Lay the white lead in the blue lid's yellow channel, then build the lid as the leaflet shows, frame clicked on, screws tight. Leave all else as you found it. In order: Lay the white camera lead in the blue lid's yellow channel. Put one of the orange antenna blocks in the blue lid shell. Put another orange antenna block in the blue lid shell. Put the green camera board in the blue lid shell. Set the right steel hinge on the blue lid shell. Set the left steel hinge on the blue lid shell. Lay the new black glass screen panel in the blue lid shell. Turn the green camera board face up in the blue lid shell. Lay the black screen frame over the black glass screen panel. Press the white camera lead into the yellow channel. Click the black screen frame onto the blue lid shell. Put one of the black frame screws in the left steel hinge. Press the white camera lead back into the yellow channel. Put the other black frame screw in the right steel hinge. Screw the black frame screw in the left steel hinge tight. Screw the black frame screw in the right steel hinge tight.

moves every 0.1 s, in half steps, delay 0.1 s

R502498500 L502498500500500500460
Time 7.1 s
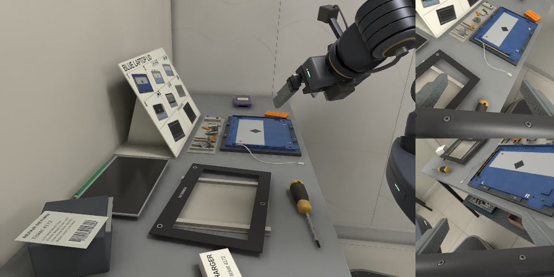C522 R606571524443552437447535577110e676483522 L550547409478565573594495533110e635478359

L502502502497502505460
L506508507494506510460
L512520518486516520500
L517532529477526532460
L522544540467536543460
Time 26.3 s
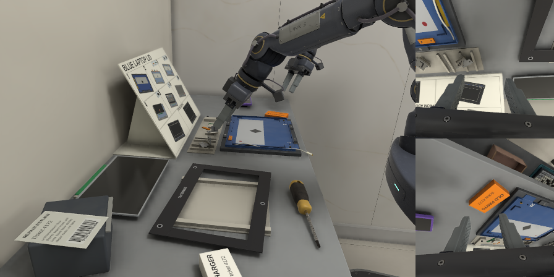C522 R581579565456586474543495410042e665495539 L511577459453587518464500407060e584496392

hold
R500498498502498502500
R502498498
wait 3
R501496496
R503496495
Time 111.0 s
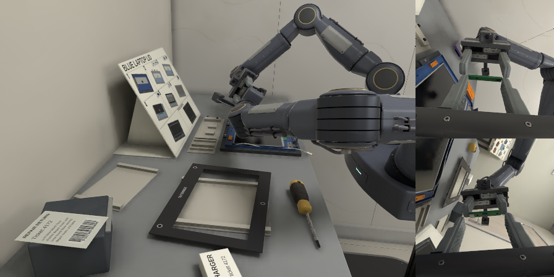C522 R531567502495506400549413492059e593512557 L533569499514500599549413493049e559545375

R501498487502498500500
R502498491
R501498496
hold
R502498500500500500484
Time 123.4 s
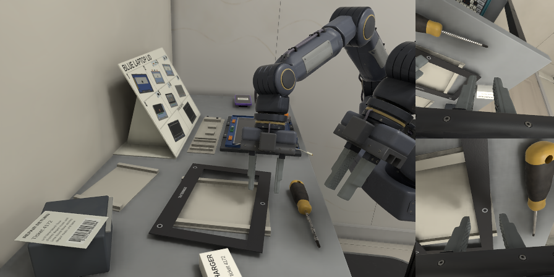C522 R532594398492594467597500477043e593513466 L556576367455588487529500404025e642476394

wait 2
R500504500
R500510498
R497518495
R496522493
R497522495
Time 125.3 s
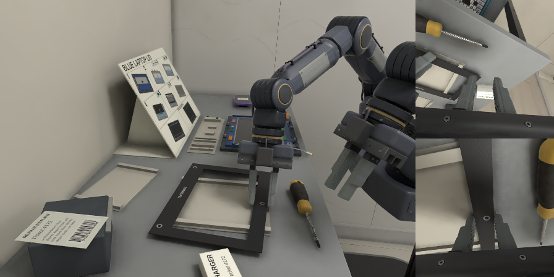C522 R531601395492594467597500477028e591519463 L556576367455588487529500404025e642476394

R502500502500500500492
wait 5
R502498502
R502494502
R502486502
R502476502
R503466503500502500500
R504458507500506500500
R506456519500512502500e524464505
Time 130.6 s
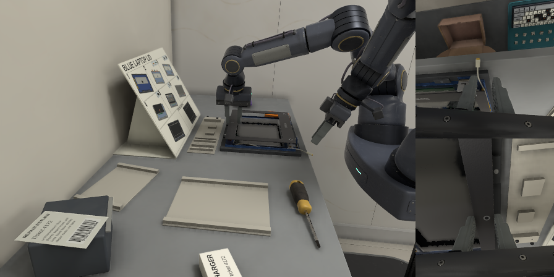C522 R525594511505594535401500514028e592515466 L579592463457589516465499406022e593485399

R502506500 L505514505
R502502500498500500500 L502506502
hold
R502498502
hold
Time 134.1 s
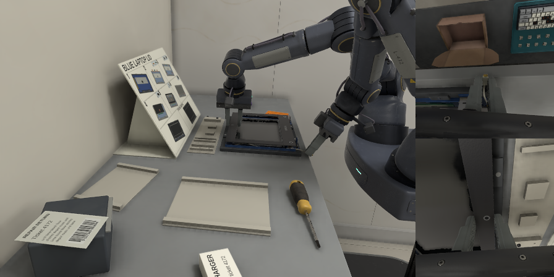C522 R525596511505594534401500514028e591515466 L577602466456588516467500406007e580493410

L504494501500496498500
L506496501
hold
L504500499
L504500499
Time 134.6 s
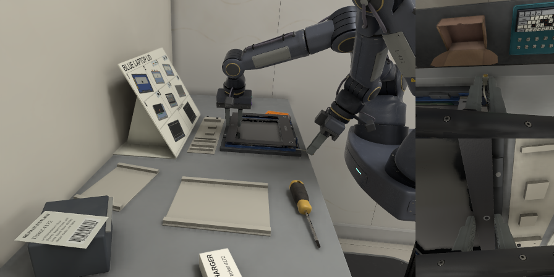C522 R525596511505594534401500514028e591515466 L578602466457589515469501405007e581492409

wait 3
L502498502
R502500500
R502504500 L504498501500498500500
R500506502 L504498501
R500504502
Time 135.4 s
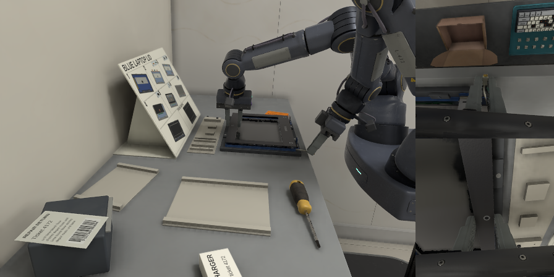C522 R525597511505594534401500514028e591516465 L578602466457589514469501405007e581492409

R502504502
R502502500
R502502500
hold
hold
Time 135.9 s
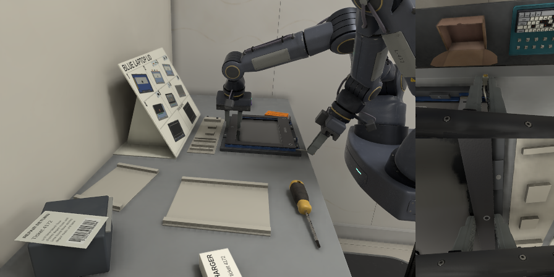C522 R525598511505594534401500514028e591516466 L578602466457589514470501405007e581492410

hold
R502498500500500500510 L502500502
L502500502500500500509
L502502502
L502502500
R502498502 L500502500
hold
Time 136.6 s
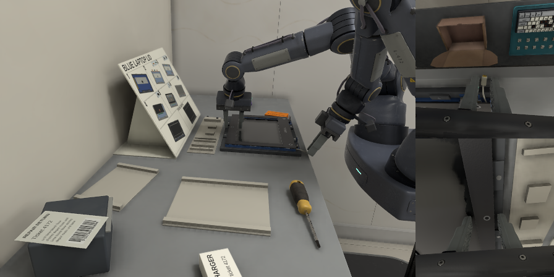C522 R525598511505594534401500514038e591516465 L578602466457589515469501405016e581492410

hold
hold
R502494500 L502496502
R502488502 L502492502
R501478506500494502500 L500480502500502500500
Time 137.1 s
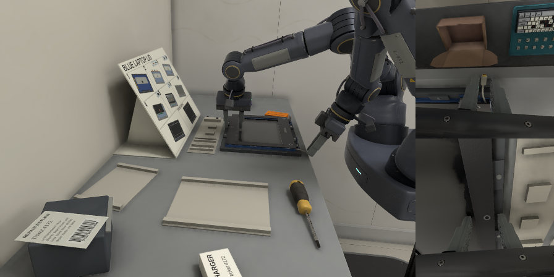C522 R525598511505594534401500514038e591516466 L578602466457589514470501405016e581492410

R503468514500486502500 L498468500500504500500
R507464531500472502500 L490456502500508500500
R509466549500460502462 L479450507500514500484
R512474571503448503500 L460456513500524500500
R513486585505440505500 L448470516500530500500
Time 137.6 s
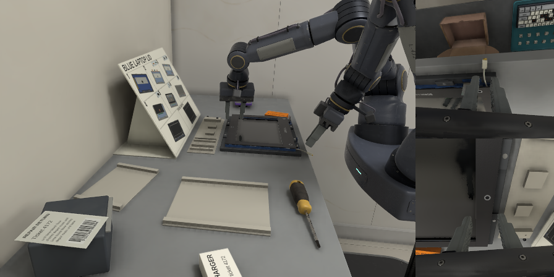C522 R526591517498594534400499496038e595508469 L576594466458589517464501407016e588487402

R513496591507436505500 L442494517500534502500
R512502588512438506500 L447512518501532504500
R512510577513442505500 L460522513501526504500e463528490
R513518565513448505500 L475524508500520502500
R508522543511462504500 L490522502
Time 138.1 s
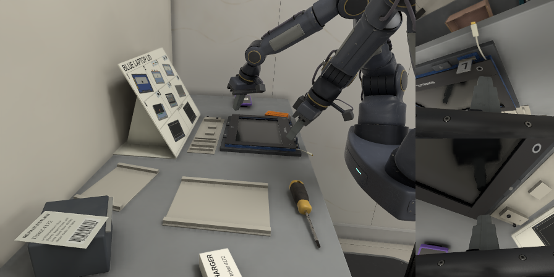C522 R528590539475591534416497445000e600494486 L562593471463588528441500419000e586491394

R506524525509476502500 L498516500
R503520512 L502510502500500502500
R503516503502496500500 L502508502
R502510500 L502504500
R502508500
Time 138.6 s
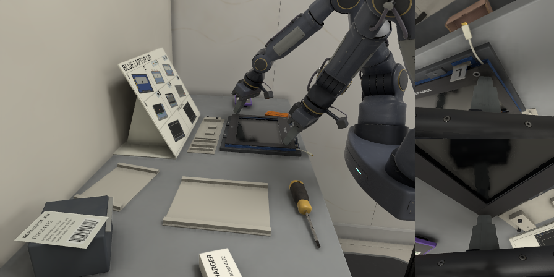C522 R529596545467588534429500429000e598492494 L561597471463588530437500422000e582494395

hold
hold
R502500500 L502502500
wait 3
R500502500 L502504500
R500504500 L502506500
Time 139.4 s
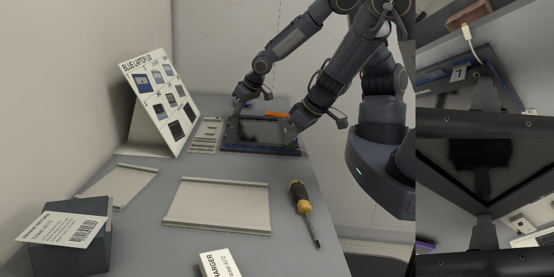C522 R530597545467588534429500429000e597492494 L561597471463588530437500422000e582494395

R500506500 L500508500
R500508502 L500510500
R500510502 L500512500
R500512502
R500514502 L500514500
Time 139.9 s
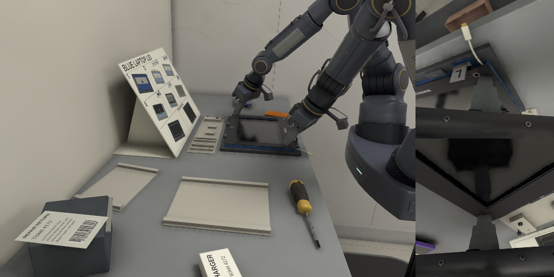C522 R529597545467588534429500429000e597492494 L561597471463588530437500422000e581494395

hold
R500512502
R500508502 L500508500
R502504500 L502506500
R502502500 L502502500
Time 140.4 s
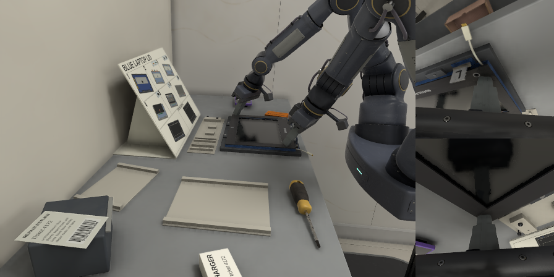C522 R529597545467588534429500429000e597493494 L561597471463588530437500422000e581494395

R502500500
L502500498
hold
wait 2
R502496500 L502498500
R502494500 L502496500
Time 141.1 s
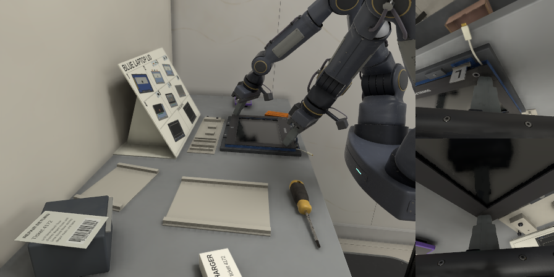C522 R529597545467588534429501429000e597492494 L561597471463588530437500422000e581494395

R502486500 L502488500
R500480500498504500500 L506480499500498500500
R492472500492512500500 L514472497500494500500
R480466503485520499517 L523466495500490500522
R466466506477532497500e478512513 L537468490500484500500
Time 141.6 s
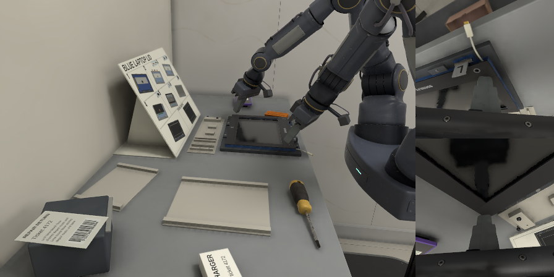C522 R529594545468589533427499432000e599491494 L562594471463588529439500421000e585492394

R452472507469544497500e457528520 L552476484500480498500
R436484509464554494500 L560494482500476498500
R428496510465560490500 L561508482500474500500
R430510510466560485500 L552520484500476500500
R438518508470558486500 L540524487500482500500
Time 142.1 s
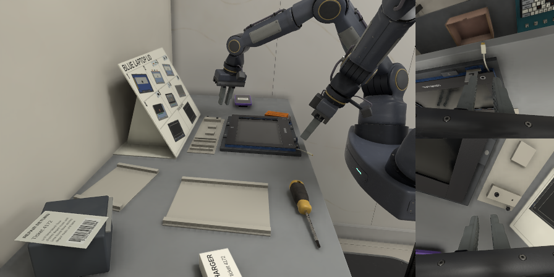C522 R515588547484597518406490469017e587500500 L575590467459588522454500411022e593486396

R450524505476552487500 L527524492500486500500
R464526502481540488500 L518518496500492500500
R478522501488528492500 L510510498500496500500
R488516503493518495500
hold
